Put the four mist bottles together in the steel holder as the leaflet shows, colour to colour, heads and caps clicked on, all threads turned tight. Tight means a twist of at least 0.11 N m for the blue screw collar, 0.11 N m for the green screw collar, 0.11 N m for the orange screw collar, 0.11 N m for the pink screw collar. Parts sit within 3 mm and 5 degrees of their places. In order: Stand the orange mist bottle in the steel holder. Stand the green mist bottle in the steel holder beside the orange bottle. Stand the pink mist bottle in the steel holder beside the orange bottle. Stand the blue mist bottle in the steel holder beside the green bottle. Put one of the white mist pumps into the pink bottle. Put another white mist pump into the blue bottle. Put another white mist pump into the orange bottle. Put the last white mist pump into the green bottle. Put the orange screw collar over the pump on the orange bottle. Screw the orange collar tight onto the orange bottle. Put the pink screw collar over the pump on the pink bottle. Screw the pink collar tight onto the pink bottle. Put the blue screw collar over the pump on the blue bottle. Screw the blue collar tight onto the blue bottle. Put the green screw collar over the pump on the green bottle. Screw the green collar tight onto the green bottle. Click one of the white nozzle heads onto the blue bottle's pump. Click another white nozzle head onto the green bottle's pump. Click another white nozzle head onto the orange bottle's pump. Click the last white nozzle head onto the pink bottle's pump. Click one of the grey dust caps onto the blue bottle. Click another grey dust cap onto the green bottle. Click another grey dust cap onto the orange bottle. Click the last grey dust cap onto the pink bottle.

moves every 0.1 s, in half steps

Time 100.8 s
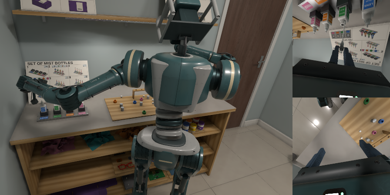C526 R558605541499600500401499516110e627563513 L367622495511555583402491519016e428589415

L500498500510500499500
L500496500522500498500
L501494498532500496500
L504492499538500494500
L502496499540500494500
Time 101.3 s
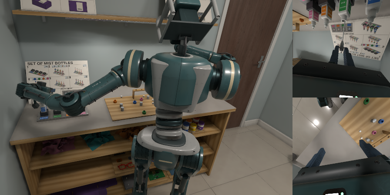C526 R558605541499600500401499516110e627563513 L368621495512536593402489517016e431598416

L502498499540500496500
L502502499532500496500
L501504498524500496500
L500506500514500498500
L500510500506500500500
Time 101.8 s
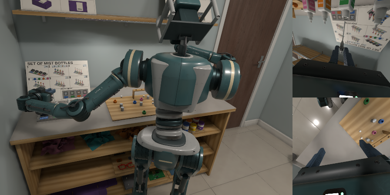C526 R558605541499600500401499516110e627563513 L368621495513510599402488514016e434608422

L501510504
L502510506
L500510508
L500510506
L499508504
